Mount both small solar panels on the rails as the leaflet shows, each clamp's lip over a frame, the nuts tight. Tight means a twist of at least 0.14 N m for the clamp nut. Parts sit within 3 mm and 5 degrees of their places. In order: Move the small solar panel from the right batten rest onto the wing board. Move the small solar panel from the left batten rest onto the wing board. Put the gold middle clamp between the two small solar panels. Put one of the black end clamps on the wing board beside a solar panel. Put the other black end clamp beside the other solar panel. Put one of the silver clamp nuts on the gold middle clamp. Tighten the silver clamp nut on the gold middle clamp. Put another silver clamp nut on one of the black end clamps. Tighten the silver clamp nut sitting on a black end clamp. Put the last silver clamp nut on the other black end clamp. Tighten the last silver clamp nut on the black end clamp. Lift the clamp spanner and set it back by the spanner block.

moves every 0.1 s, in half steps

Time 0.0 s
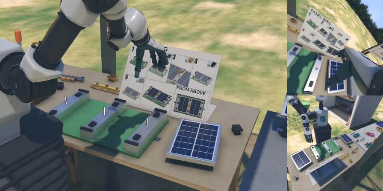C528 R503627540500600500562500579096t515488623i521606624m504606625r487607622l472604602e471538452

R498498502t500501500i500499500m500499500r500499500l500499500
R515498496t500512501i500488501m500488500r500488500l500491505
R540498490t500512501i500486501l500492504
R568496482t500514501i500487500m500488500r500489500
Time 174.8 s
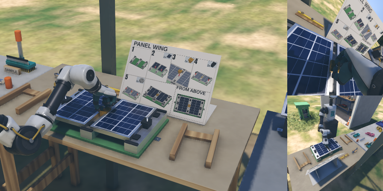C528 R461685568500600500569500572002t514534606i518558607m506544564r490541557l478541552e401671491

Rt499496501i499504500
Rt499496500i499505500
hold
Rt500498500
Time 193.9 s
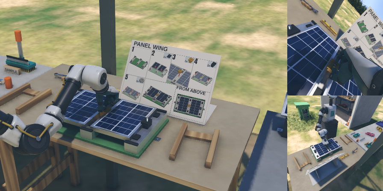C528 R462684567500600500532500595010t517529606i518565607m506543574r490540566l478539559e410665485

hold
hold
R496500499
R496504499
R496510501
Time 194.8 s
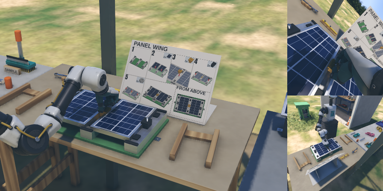C528 R462686567500600501532499595004t517533606i518562607m506543574r490540566l478539559e409666485

R496506497498500502500i500496501
Rt500497501i500496501
Ri500496501
Ri500498500
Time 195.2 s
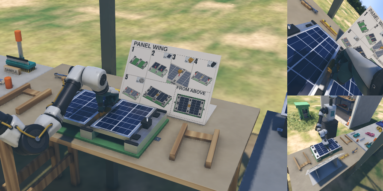C528 R462685567500600501532499595004t517532606i518559607m506543574r490540566l478539559e410666485

R496506497t501505498i501496498m500500499r500500499
Rt502512494i502491494m500500497r500500497l500500498
Rt502518491i503485491l501500497
R494504497498510500500t502517491m500500497r500500497
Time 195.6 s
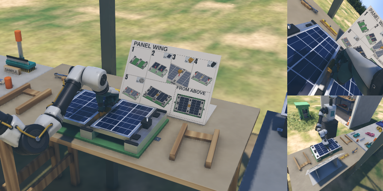C528 R462686567500600501533499594002t517534606i519558607m506543572r490540563l479539557e409666485

R494504497498538500500t502517491i503484491m500500497r500500497l501501498
R494506497498566502500m500500497r500500497l501500498
R496506497498582502500m500500497r500500497l500500498
R496506497498576500500
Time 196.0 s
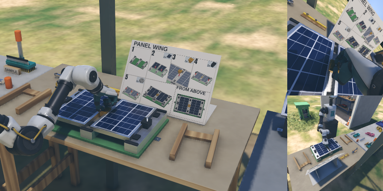C528 R461685568499600501563500577002t514534606i519559607m506543568r490540560l479540555e403670490

R499506496498548500500t506517490m500500497r500501497l500500498
R499506496498520500500
Rt507517490m500500497r500501498l500501498
hold
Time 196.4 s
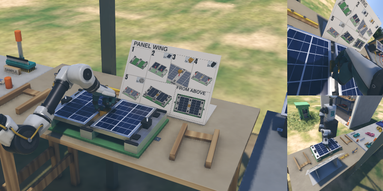C528 R461685568500600501578499562002t513534606i519558607m506543565r490541558l479540553e399672494

R498496500500500500500t507516491i503485491m500501498r500501499
Rt503507497i501493497m500501500
Rt500499500i501500500m500500501r500500501l500499501
Rt499497501i500503500r500499501
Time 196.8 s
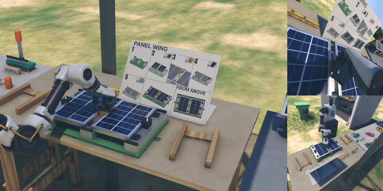C528 R461685568500600501578499562003t514533606i519558607m506544564r490541557l478540552e399672494

R498498498t499495501i499505500
hold
Rt500497500
hold
Rt500498500
R496494497t500499500
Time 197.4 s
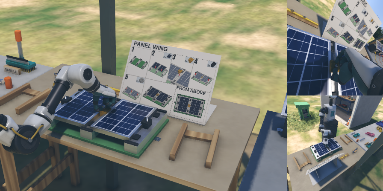C528 R461685568500600501578499562009t513529606i518563607m506544565r490541558l478540553e399672494

R499490496498500500500i501500500
R499488496i501501500m500500501
Rt502501500i500501500m500500505r500500502l500500503
Rt503501500i499501500m500500506r500498503
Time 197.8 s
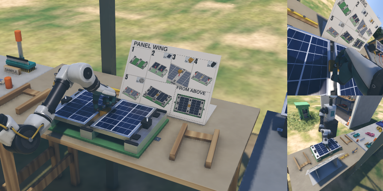C528 R461685567500600500578500562010t513529606i519564607m506543566r490541558l478540554e399672494

Rt503500500m500500506r500499506
Rt502500500m500500505l501500502
Rt502500500
Rt501500500r500500502l500500502
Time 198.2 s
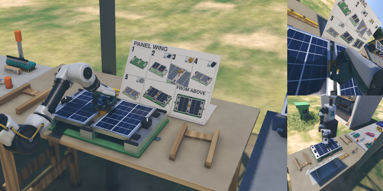C528 R461684567500600500578500562009t517529606i518564607m506543574r491540564l479540557e399672494

Rr500500502l500500502
hold
R498496500500492500500l501499502
R498496500500464500500
R498496500500434500500
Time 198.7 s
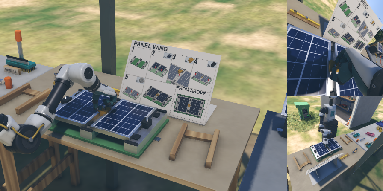C528 R461684567500600500576500565009t517529606i518564607m506543574r491540566l479539559e401671493

R500496498500418500500
R498496498502424502500
R498496498502452502500
R496496499
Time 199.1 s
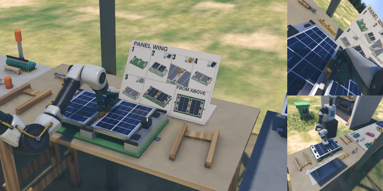C528 R462685567500600500534501594009t517529606i518564607m506543574r491540566l479539560e410666486

hold
hold
hold
hold
R498498498
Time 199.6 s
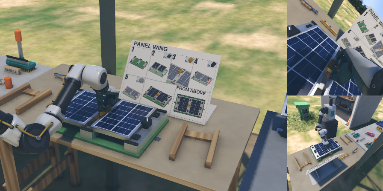C528 R461684567499600500532500595009t517529606i518564607m506543574r491540566l479539560e410665485

R496504497500500498500
R496508497
R496508499
R498506500t500505500i500496501
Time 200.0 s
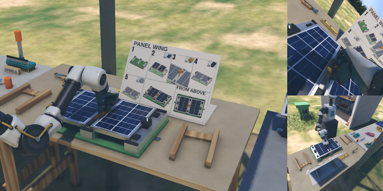C528 R461686567500600500532500595009t517529606i518564607m506543574r491540566l479539560e409666485

hold
Ri500496501
R496506497t500501500i500496500
Rt500497500i500496501
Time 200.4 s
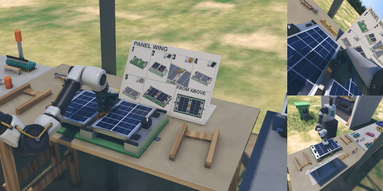C528 R462686567500600501532499595003t517533606i518560607m506543574r491540566l479539560e409666485

Ri500496501
Rt501500500i500499500
Rt501509496i501494496m500500498r500501498l500501498
Rt502516493i503488493m500500497r500500497l500500497
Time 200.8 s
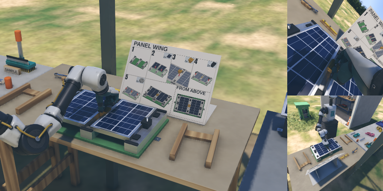C528 R462686567500600501532499595003t518533606i518558607m506543573r491540566l479539559e409666485

Rt502517491i503485491m500500497
R494504497498508500500m500500497r500500497l501500497
R496506497498534500500t502517491i497485491m500500497r500500497
R503506494498562500500m500500497l501501498
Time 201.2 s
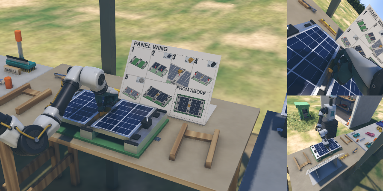C528 R461686567501600501540499592001t515535606i520558607m506543569r491540562l479539556e408667486

R505506493498578500500t505517491m500500497r499500497l500500498
R505506493498574500500
R505506493498548500500t507517490m500500497r500500497l500500498
hold
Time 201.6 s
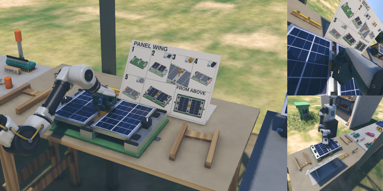C528 R461686568500600501575499566001t513535606i521557607m506543566r490539559l479539553e400672492

hold
Rt508517490i501485491m500501498r500501499l500501499
R508506489498506500500
R510506485498510500500
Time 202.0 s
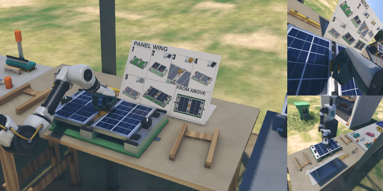C528 R461686568500600501576499565001t513535606i520557607m506544563r491540558l479540552e399672493

R513506484498514500500t509518490m500501499r499501499l500501499
R513506482496514499500t507517490
R513506480496512499500
Rr500502499
